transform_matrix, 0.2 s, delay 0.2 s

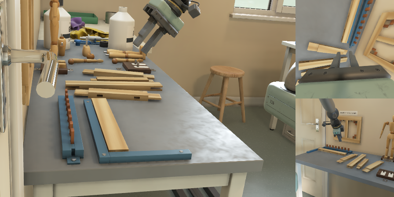R 553 -66 948, 59 6 -81, 74 37 56, 27. Camera 799 856 1121, -27 -91 -32, -96 26 9
matrix: -0.332 0.740 0.586 0.553 0.928 0.367 0.062 -0.066 -0.169 0.564 -0.808 0.948; gripper: 0.027

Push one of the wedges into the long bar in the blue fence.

matrix: -0.603 0.542 0.586 0.603 0.689 0.724 0.040 0.021 -0.403 0.427 -0.809 0.922
